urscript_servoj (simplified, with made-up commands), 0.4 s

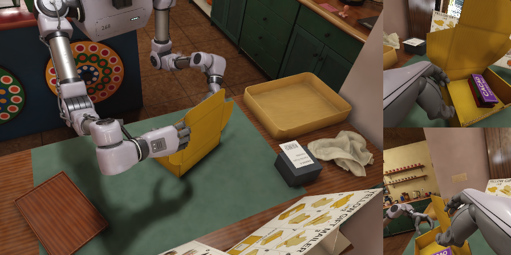R joints 41 12 81 92 -101 -5, 552 -114 253, -50 68 -54, 62 72 33, 55, tips 15 11 124, 23 79 125, 5 83 125, -14 83 122, -36 83 110. L joints -5 -3 126 30 -77 29, 450 127 85, 4 -73 -68, -99 -12 7, 54, tips 7 -14 123, 24 -82 125, 5 -82 125, -14 -83 122, -36 -83 109. Torso joints 492. Base. Camera 1038 -478 888, -51 47 -72, 63 77 5
right: servoj([0.7208, 0.2142, 1.4189, 1.5986, -1.7544, -0.0927])
right: rq_move(109)
right: set_thumb([0.015, 0.011, 0.124])
right: set_index([0.023, 0.079, 0.125])
right: set_middle([0.005, 0.083, 0.125])
right: set_ring([-0.014, 0.083, 0.122])
right: set_little([-0.036, 0.083, 0.110])
left: servoj([-0.0889, -0.0487, 2.2062, 0.5221, -1.3522, 0.5040])
left: rq_move(112)
left: set_thumb([0.007, -0.014, 0.123])
left: set_index([0.024, -0.082, 0.125])
left: set_middle([0.005, -0.082, 0.125])
left: set_ring([-0.014, -0.083, 0.122])
left: set_little([-0.036, -0.083, 0.109])
set_torso([0.492])
set_base([0.000, 0.000, 0.0000])

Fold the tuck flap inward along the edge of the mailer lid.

right: servoj([0.7208, 0.1019, 1.4577, 1.4858, -1.7739, -0.0917])
right: rq_move(100)
right: set_index([0.024, 0.084, 0.125])
right: set_little([-0.036, 0.084, 0.110])
left: servoj([-0.1049, -0.0610, 2.1993, 0.5179, -1.3427, 0.4782])
left: rq_move(104)
left: set_thumb([0.014, -0.011, 0.125])
left: set_middle([0.005, -0.083, 0.125])
left: set_little([-0.036, -0.083, 0.108])
set_base([0.000, 0.000, -0.0001])
